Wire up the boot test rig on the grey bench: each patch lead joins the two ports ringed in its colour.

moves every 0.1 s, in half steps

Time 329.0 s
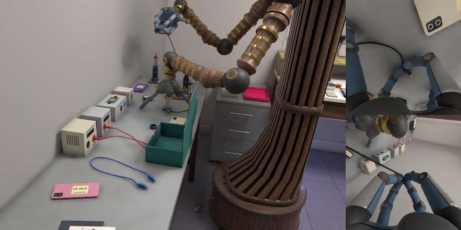C525 R485567675458538418436423497010t500486679i515502679m500516680r484499679e594603757 L502667626500600500504500400009t500514663i645500659m500486663r356500659e570595547

Li501500499r498500499
hold
hold
Li502500498
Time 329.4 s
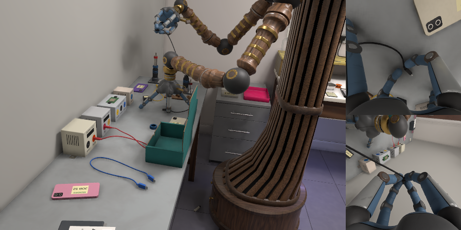C525 R485567675458538418436423497010t500486679i515502679m500516680r484499679e594603757 L502667626500600500504500400017t500518663i644500660m500482663r354500657e570595547

hold
hold
Li503500497
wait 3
L503494501
L503486501
L498476501
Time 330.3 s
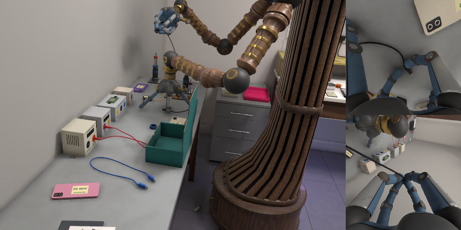C525 R485567675458538418436423497010t500486679i515502679m500516680r484499679e594603757 L502666626500600500504500400017t500518663i643500660m500481663r354500657e570594547

L491468499
L482464499
L469462498
L465468499
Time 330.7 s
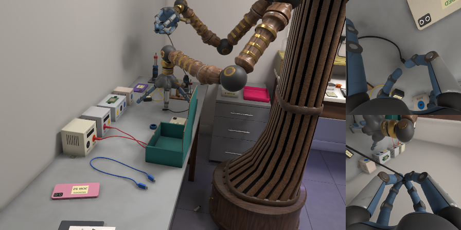C525 R485567674458538418436423497010t500486679i515502679m500516680r484499679e594603757 L497658626500600500504500400017t500518663i643500660m500481663r354500657e565591547

L474478500
L485484500
R504498500 L493490499
hold
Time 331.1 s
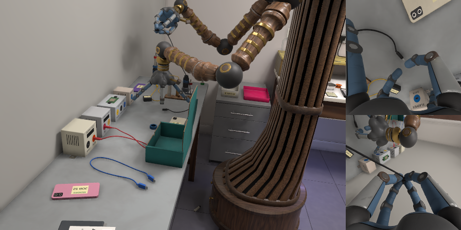C525 R485567674458538418436423497010t500486679i515502679m500516680r484499679e594603757 L493655626500600500504500400017t500518663i643500660m500481663r354500657e562589548

hold
hold
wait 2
L503500503
hold
